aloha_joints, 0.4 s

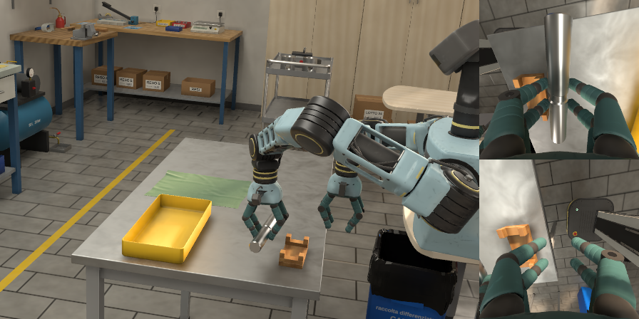R joints 72 40 -75 136 -98 102 93, 304 -92 103, 0 0 -100, -100 0 0, 35, tips 19 -26 131, 19 26 131, -19 26 131, -19 -26 131. L joints 116 2 -129 79 -49 65 56, 475 0 83, -8 0 -100, 100 0 -8, 24, tips 19 19 130, 19 -21 131, -19 -21 131, -19 19 131. Torso joints 689. Base. Camera 140 1354 728, 28 -91 -31, -95 -31 7
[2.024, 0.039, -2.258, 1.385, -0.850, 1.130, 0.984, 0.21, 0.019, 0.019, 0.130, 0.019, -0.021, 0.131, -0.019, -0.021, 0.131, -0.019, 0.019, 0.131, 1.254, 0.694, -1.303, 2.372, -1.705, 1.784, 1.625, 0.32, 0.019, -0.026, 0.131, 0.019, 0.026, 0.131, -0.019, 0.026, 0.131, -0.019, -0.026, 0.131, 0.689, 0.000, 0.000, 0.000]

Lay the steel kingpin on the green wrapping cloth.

[2.028, 0.039, -2.255, 1.385, -0.847, 1.136, 0.984, 0.08, 0.019, -0.001, 0.121, 0.019, 0.012, 0.114, -0.019, 0.012, 0.114, -0.019, -0.012, 0.115, 1.253, 0.695, -1.304, 2.372, -1.706, 1.784, 1.624, 0.32, 0.019, -0.026, 0.131, 0.019, 0.026, 0.131, -0.019, 0.026, 0.131, -0.019, -0.026, 0.131, 0.690, 0.003, 0.102, -0.237]
